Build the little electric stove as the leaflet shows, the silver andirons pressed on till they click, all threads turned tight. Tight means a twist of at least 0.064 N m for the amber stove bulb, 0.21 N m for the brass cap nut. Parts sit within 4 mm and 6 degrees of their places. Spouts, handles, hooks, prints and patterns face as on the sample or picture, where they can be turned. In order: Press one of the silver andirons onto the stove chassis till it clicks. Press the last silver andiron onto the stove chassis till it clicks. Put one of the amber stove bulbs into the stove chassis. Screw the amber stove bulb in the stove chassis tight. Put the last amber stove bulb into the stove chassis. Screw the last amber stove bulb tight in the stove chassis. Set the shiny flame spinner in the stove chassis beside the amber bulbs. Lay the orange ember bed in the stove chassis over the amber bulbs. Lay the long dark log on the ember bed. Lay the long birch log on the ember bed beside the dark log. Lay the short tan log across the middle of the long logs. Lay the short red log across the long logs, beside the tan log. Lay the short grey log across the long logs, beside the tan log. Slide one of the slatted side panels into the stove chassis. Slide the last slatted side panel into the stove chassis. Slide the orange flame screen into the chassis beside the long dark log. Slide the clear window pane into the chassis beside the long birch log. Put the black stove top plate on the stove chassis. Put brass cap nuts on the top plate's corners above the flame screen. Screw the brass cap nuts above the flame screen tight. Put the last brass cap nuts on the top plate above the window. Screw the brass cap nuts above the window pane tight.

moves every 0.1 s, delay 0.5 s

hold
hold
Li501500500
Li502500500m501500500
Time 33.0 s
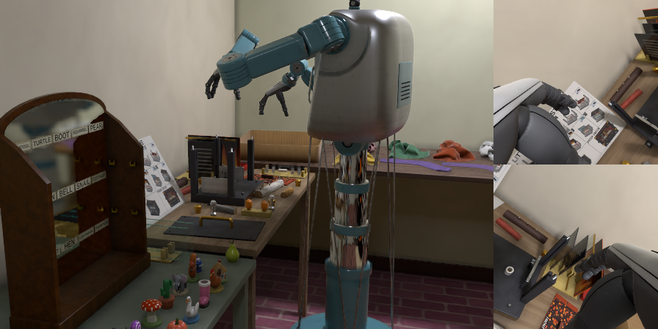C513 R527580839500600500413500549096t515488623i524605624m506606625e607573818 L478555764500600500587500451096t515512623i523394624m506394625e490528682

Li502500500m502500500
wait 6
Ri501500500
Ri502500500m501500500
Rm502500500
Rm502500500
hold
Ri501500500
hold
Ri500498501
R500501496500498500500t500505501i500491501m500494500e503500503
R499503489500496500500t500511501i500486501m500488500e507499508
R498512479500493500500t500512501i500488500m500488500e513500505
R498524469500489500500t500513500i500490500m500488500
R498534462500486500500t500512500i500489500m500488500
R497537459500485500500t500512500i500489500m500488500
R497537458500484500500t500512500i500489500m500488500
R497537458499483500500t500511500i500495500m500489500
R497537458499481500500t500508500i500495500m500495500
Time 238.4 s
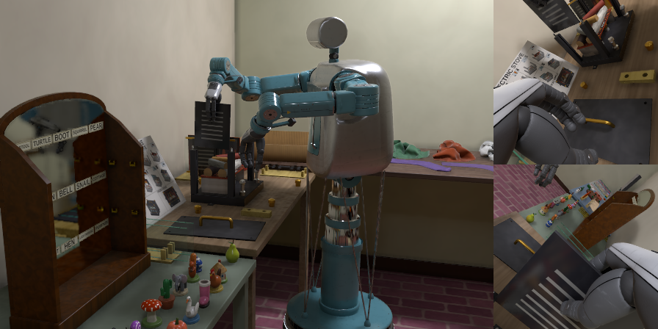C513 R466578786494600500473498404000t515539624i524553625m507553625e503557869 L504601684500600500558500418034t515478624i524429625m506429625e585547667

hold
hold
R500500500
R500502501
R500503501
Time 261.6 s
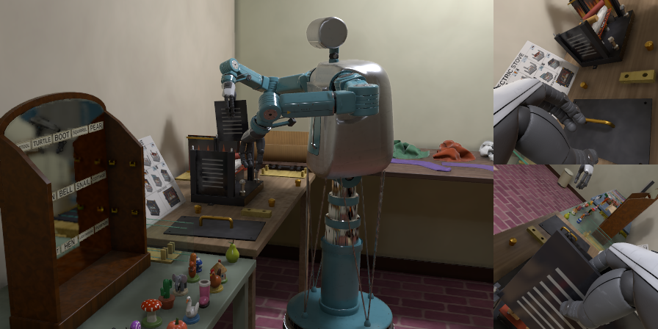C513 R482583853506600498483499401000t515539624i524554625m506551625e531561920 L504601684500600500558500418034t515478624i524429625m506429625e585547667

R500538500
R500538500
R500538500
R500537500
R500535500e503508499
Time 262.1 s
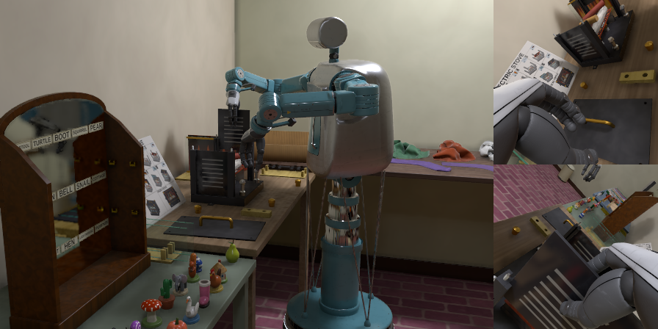C513 R485594854499600499483499401000t515538624i524553625m506551625e537563924 L504601684500600500558500418034t515478624i524429625m506429625e585547667

R500532500
R500524500
R501516500
R501511500
R500508500
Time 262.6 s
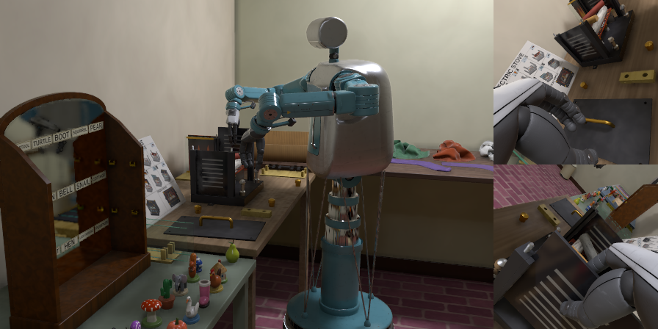C513 R484614854500600499483499401000t515538624i524553625m506551625e541569924 L504601684500600500558500418034t515478624i524429625m506429625e586547667

hold
R500501500
hold
hold
Rt499508498i499497499m500495497
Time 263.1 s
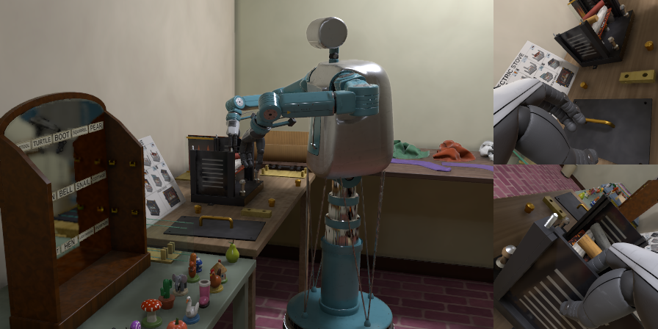C513 R485625854500600499483499401000t515538624i524553625m506551625e542572923 L504601684500600500558500418034t515478624i524429625m506429625e586548667

Rt501500500i500500501m500499500
Rt500499500i500501500m500501500
Rt500499500i500502500m500502500
Rt500498499i500502499m500502499
Rt500498500i500503500m500503500
Rt500495500i500505500m500508500
Rt500497500i500505500
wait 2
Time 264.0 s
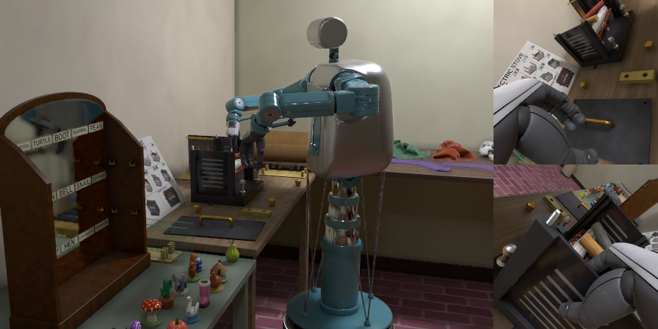C513 R485625854500600499483499401003t516536624i524555626m507553625e542573923 L504601684500600500558500418034t515478624i524429625m506429625e586548667

R500496500t500499500i500502500m500502500
R500488500m500501500
R500478500
R500470500
R500466500
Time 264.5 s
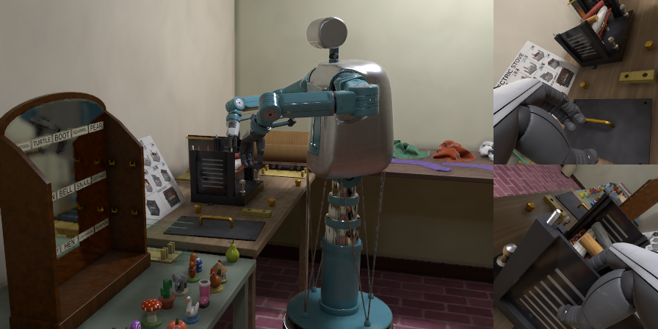C513 R485625854500600499483499401014t516532624i524561625m507561625e542573923 L504601684500600500558500418034t515478624i524429625m506429625e585548667

R499465501
R497473511
R492486529500501501500
R488498543500502502500t500501500m500499500
R485505549500502503500t500506499i500497500m500497499
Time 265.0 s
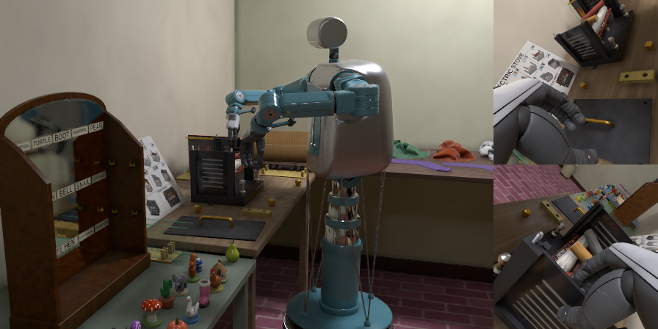C513 R485616855499600500483499401016t516532624i524562625m507562625e541570924 L504601684500600500558500418034t515478624i524429625m506429625e586548667

R482507548500503504500t500502500i500499500m500499500
R477505546500505506500t500507498i500496499m500496499
R475502546500506506500t499498501i501500500m500501501
R475499547500505505500i500501500e499496500
R478498547500503504500e494497498
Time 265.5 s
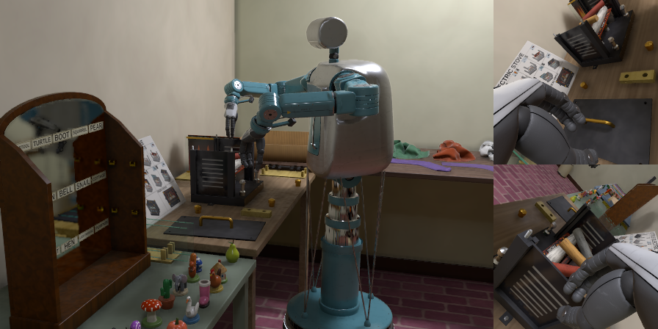C513 R481607867497600499481499402015t516532624i524562625m507562625e544565927 L504601684500600500558500418034t515478624i524429625m506429625e585548667

R480497547500502503500e490498496
R481498546500502502500
R482500545
R486505536501501501500
R492512520501501501500
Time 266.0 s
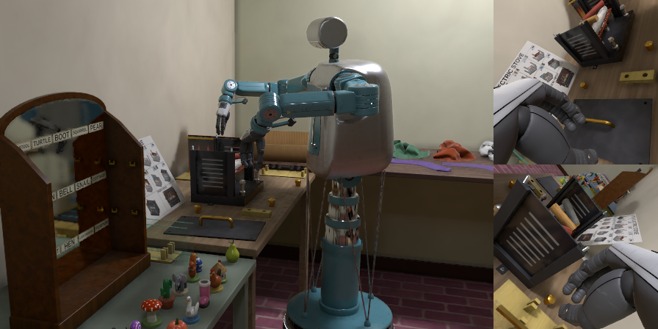C513 R468608892489599499474496404012t515534624i524561625m507561626e547563929 L504601684500600500558500418034t515478624i524429625m506429625e586547667

R497512508
hold
R500502501
hold
hold
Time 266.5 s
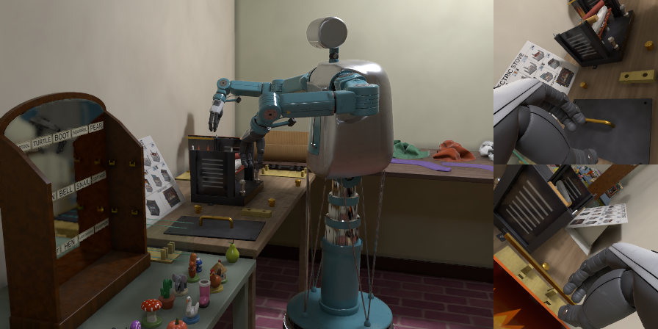C513 R459609913486599498472494404013t515533625i524561625m507561626e539563925 L504601684500600500558500418034t515478624i524429625m506429625e585547667

R500507500
R500515500
R500525500
R500530500
R500530500
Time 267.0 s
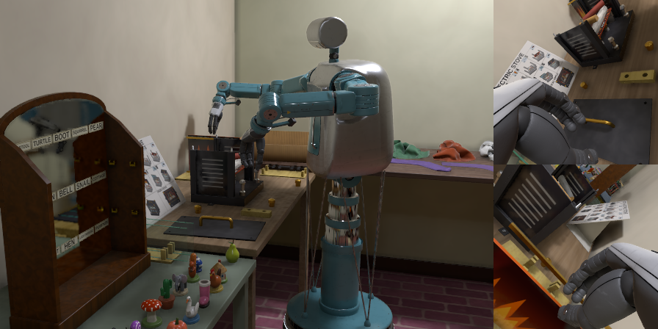C513 R459611914485599499472495404013t515533625i524561625m507561626e538564924 L504601684500600500558500418034t515478624i524429625m506429625e586547667

R500525500501500500500
R500521500
R500516500
R500509500
hold
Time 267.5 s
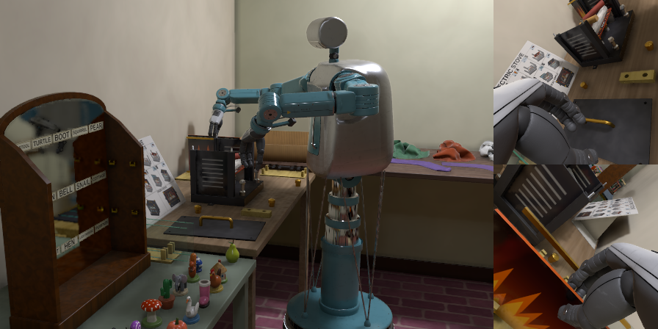C513 R459622914485599499471495404013t515533625i524561625m507561626e537568922 L504601684500600500558500418034t515478624i524429625m506429625e585547667

hold
Rt500504500i500498501m500496500
Rt500506500i500496501m500494500
Ri500495500m500494500
Rt500505499i500493499m500494499
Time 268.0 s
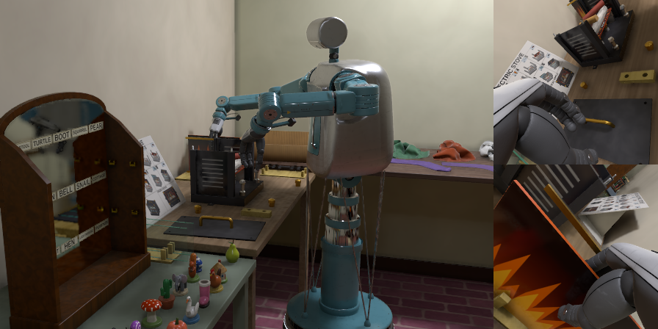C513 R459630914485599500472496404013t515533625i524561625m507561626e536572920 L504601684500600500558500418034t515478624i524429625m506429625e585547667

Rt500505500i500493500m500494500
Rt500501500m500499499
Rt501506498i499498499m499497498
Rt502515494i498495497m499493496
Rt503524490i498492495m499489495
Rt503523490i498490495m499489494
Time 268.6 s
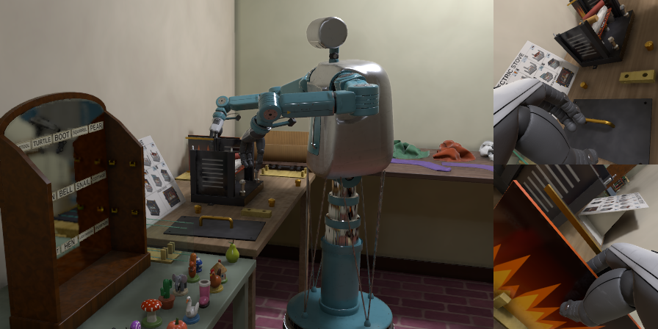C513 R459630914485599500472496404002t515538625i524555626m507555626e536572920 L504601684500600500558500418034t515478624i524429625m506429625e585547667

R500495500t503523490i497489495m499488494
R500487500
R499476500
R500466500
R500460499
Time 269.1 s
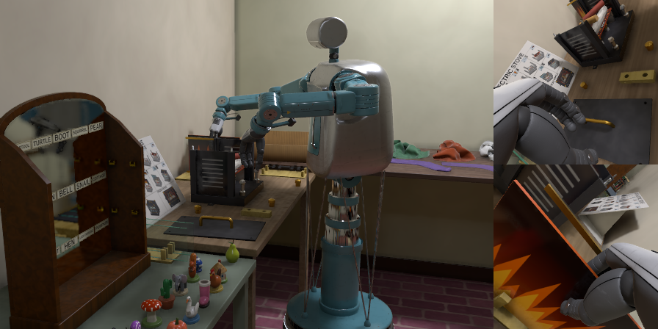C513 R459630914485599500472496404000t515540624i524554625m507554626e536572920 L504601684500600500558500418034t515478624i524429625m506429625e585547667

R500456499
R500452499e502480507
R500447498499501500500
R501445497499502500500
R501445495500503500500
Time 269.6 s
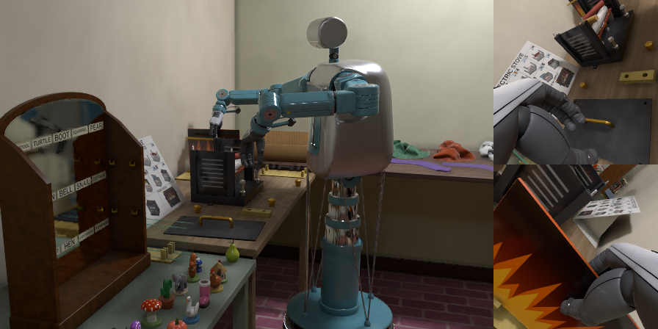C513 R459620914485599500472496404000t515540624i523554625m508554626e537569922 L504601684500600500558500418034t515478624i524429625m506429625e585547667

R500445495500503500500
R500445493500504500500
R501446490500505500500
R501447488500506500500
R501447485499508500500e495482497
